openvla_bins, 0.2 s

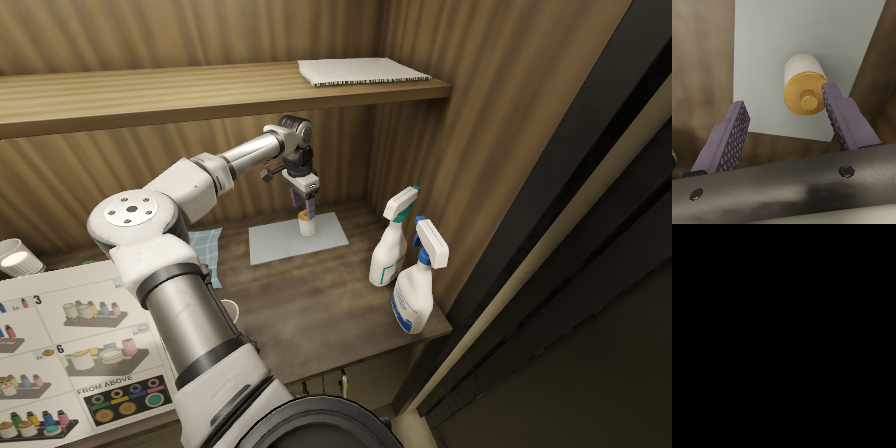R -93 -45 714, 0 74 67, -63 -52 58, 62. Base. Camera 649, 0 -74 -67

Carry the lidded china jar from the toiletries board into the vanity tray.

129 120 140 128 128 128 144 128 128 128
